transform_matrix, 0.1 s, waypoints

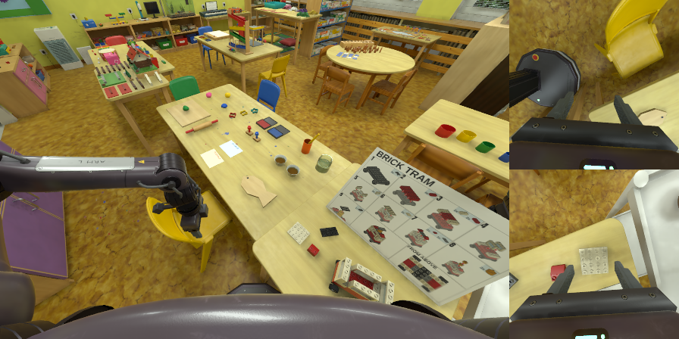R 339 -745 54, 3 -10 -99, -93 -36 1, 76. L 379 192 68, -1 0 -100, 100 6 -1, 76. Base. Head -1 50. Camera 131 -4 669, 64 -1 -77, -1 -100 0
right matrix: 0.355 -0.934 0.032 0.339 -0.929 -0.356 -0.102 -0.745 0.106 0.007 -0.994 0.054; gripper: 0.076
left matrix: -0.063 0.998 -0.007 0.379 0.998 0.063 0.004 0.192 0.004 -0.007 -1.000 0.068; gripper: 0.076
base: 0.000 0.000 0.000
head: -0.013 0.874

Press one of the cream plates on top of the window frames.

right matrix: 0.356 -0.934 0.029 0.338 -0.928 -0.357 -0.104 -0.745 0.108 0.010 -0.994 0.019
left matrix: -0.064 0.998 -0.007 0.379 0.998 0.064 0.003 0.192 0.004 -0.007 -1.000 0.068; gripper: 0.077
base: 0.000 0.000 0.001
head: -0.008 0.875
